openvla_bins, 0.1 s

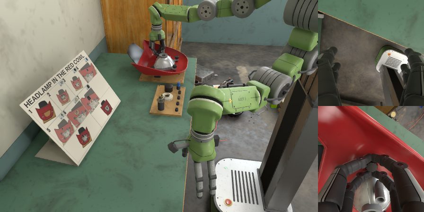R -10 -326 1524, 1 79 61, 93 -23 28, 0, tips 19 -3 145, 18 5 145, -18 6 145, -18 -3 146. L 114 194 734, 2 79 61, -20 -60 78, 126, tips 18 74 147, 18 -74 147, -18 -74 147, -18 74 147. Base. Camera 730, -2 -79 -61

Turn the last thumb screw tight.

127 128 129 129 163 155 0 128 131 125 128 126 122 128 126 122 128 130 122 128 128 128 128 128 128 255 128 128 128 128 128 128 128 128 128 128 128 128 128 128 128
